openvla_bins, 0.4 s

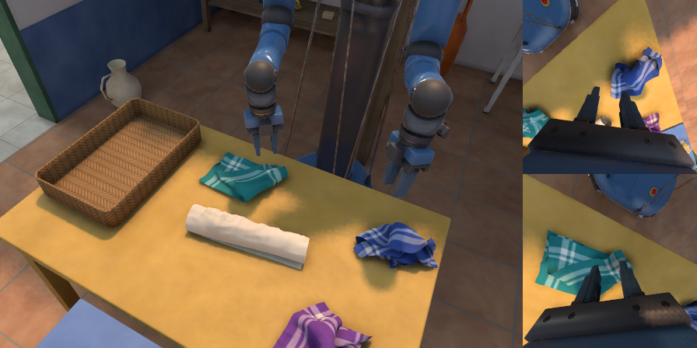R 13 -70 1079, 7 72 69, 99 -14 5, 35. L 309 27 905, -11 79 61, 29 61 -74, 37. Base. Camera 810, 2 -69 -72

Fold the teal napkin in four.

137 131 132 128 84 95 95 128 128 128 128 128 128 100 128 128 128
